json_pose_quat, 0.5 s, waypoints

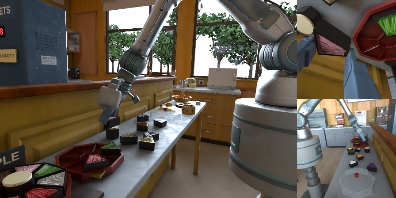R 646 153 116, 46 7 -89, -15 99 0, 57. Base. Camera 264 743 309, 32 -93 -15, -94 -33 3
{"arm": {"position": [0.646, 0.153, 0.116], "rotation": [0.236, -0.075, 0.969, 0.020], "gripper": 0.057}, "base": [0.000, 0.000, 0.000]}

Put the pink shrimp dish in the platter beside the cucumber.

{"arm": {"position": [0.633, 0.236, 0.102], "rotation": [0.289, -0.031, 0.957, 0.011], "gripper": 0.053}}
